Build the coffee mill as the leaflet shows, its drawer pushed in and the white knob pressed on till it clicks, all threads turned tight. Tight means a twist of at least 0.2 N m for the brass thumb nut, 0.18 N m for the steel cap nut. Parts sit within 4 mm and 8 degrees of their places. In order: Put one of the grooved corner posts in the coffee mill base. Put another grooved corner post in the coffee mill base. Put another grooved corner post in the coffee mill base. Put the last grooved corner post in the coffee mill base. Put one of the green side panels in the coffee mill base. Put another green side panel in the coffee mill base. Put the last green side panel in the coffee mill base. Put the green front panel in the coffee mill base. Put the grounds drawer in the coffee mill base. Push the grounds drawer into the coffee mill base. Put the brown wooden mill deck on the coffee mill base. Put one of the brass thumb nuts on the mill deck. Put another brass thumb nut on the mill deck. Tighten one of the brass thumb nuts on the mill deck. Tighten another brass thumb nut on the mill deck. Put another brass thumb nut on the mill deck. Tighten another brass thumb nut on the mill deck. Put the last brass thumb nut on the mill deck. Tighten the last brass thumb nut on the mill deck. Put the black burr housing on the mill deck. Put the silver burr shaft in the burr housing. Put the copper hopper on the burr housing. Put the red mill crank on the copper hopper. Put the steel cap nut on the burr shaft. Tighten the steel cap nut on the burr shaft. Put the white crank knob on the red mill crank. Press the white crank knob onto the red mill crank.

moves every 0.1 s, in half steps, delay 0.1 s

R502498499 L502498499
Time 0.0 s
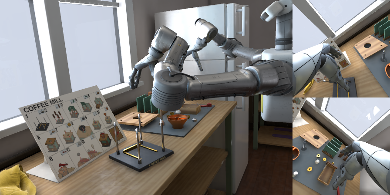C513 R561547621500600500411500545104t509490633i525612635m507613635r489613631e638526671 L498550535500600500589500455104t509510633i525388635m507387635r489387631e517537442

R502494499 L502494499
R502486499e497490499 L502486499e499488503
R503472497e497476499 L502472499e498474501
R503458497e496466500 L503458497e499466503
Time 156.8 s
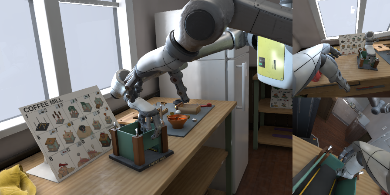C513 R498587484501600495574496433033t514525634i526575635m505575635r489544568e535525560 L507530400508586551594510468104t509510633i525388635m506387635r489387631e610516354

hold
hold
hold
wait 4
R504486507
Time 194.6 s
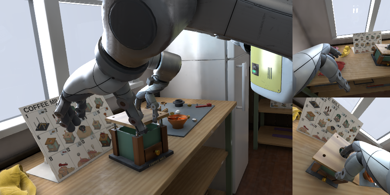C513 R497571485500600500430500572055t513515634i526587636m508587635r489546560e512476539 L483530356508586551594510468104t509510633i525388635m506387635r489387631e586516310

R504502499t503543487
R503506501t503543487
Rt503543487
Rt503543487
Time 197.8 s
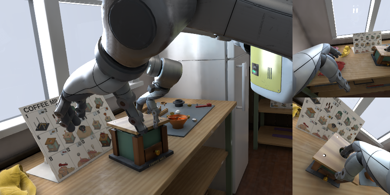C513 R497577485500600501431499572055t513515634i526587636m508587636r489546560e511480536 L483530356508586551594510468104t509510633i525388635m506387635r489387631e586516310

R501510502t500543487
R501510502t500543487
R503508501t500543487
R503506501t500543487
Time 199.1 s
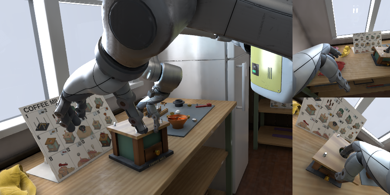C513 R497581485500600501431499572058t513514634i526587636m508588636r489546560e510483535 L483530356508586551594510468104t509510633i525388635m506387635r489387631e585516310

Rt500501500i500501500
Rt500499500i500502500m500502500
Rt499495500i500506500m500506500r500499502
Ri500505500r500499506
Rt500498500i500502500m499502499r500497507
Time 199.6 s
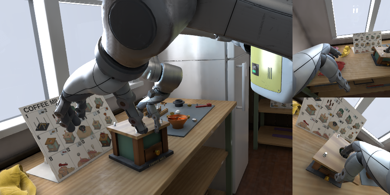C513 R497581485500600501431499572067t512510634i526593636m508593636r489546561e510483535 L483530356508586551594510468104t509510633i525388635m506387635r489387631e585516310

Rt500502500i500499500m499498499r500498507
Ri500497500m499497500r500499505
R503496501m500498500
R503482501t500501500r500500502
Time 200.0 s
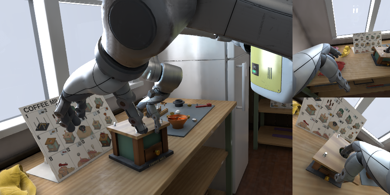C513 R497581485500600501431499572065t512510634i526592636m507592636r489543570e510483535 L483530356508586551594510468104t509510633i525388635m506387635r489387631e585516310

R502464503
R502454503
R504454502
R501468502
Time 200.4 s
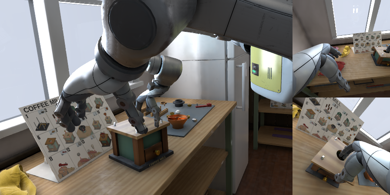C513 R497574485500600501431499572064t512510634i526591636m507591635r489543571e511478537 L483530356508586551594510468104t509510633i525388635m506387635r489387631e586516310

R501488502
hold
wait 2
Rt500499500i499502500m500497499
Rt499493501i497509501m498479491
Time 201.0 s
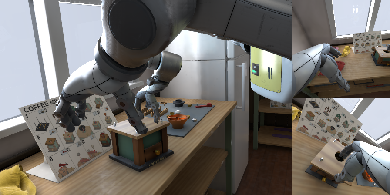C513 R497571485500600501431499572064t512510634i526591636m507591635r489543571e512476537 L483530356508586551594510468104t509510633i525388635m506387635r489387631e585516310

Rt498486500i494516500m498462472
Rt497483499i493517498m500463454
Rt498487498i495511498m499480459
Rm501494476
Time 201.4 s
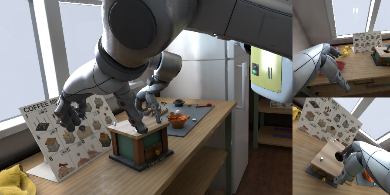C513 R497571485500600501431499572066t510497634i522606636m505553606r489543571e512476537 L483530356508586551594510468104t509510633i525388635m506387635r489387631e585516310

Ri498501500m501499491
Rt500499500i498500500
hold
R502498503t501504501i500499500
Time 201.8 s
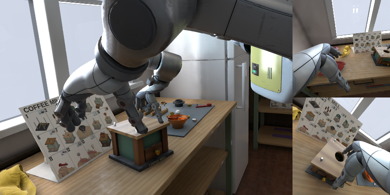C513 R497571485500600501431499572073t509490633i517612634m506547581r489543571e512476537 L483530356508586551594510468104t509510633i525388635m506387635r489387631e585516310

R507494522500504500500t501508501i500496501
R516490545500510500500t502510501i500493501
R524484575500518500500t502510500i500491501
R530482595500524500500t502510500i500490500
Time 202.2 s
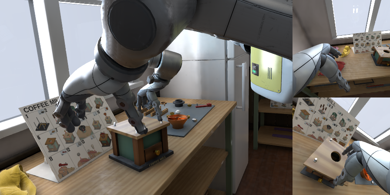C513 R499570491500600501435499576061t510499634i516606635m506547581r489543571e513475541 L483530356508586551594510468104t509510633i525388635m506387635r489387631e585516310

R532490606500526500500t502510500i500490500
R533502608500526500500t502510500i500490500e534496583
R533512608500526500500t502511500i500490500e537500577
R535518606502526499500t502510500i500490500
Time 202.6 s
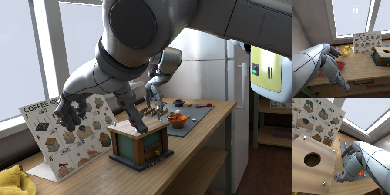C513 R505569513499600500450500587041t512512634i517592636m506547581r489543571e519473559 L483530356508586551594510468104t509510633i525388635m506387635r489387631e586516310

R535520606502524499500t502509500i500489500
R535520606500524500500t501508500i499489500
R535520606500526500500t500499500i500497500
R535520606502526499500t501512498i502485497m500500497r500500498
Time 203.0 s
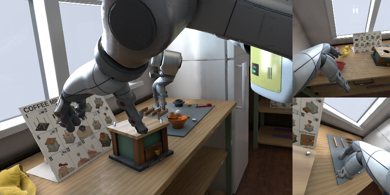C513 R513574538500600500469500595024t514523634i516579636m506547580r489543571e533475582 L483530356508586551594510468104t509510633i525388635m506387635r489387631e586516310

R537520605502526499500t500498500i500497500m500501500r500501500
R538520604500526500500t500501500i499499500r500500501e571502563
R538520604500526500500t500505499i500496499m500500501r500500501
R538518604502526499500t502522495i503479494m500500497r500500497
